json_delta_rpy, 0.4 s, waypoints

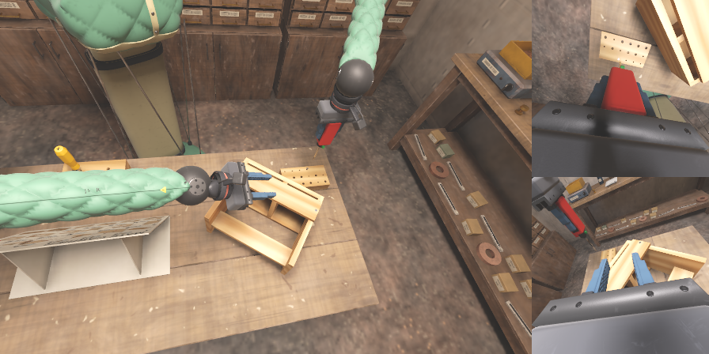R 732 81 271, 30 87 -39, 92 -37 -12, 40. L 677 349 271, 0 0 -100, -43 -90 0, 42. Base. Camera 950 -182 868, -35 39 -85, 58 80 13

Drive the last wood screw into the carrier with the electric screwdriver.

{"right": {"position": {"x": 30.8, "y": -23.8, "z": -45.2}, "rotation": {"roll": -4.9, "pitch": -8.0, "yaw": 33.3}}, "left": {"position": {"x": -7.3, "y": 9.1, "z": -39.6}, "rotation": {"roll": -0.4, "pitch": 0.0, "yaw": -0.3}, "grip": 0.29}, "base": {"forward": -0.3, "left": 0.0, "turn_left": 0.0}}
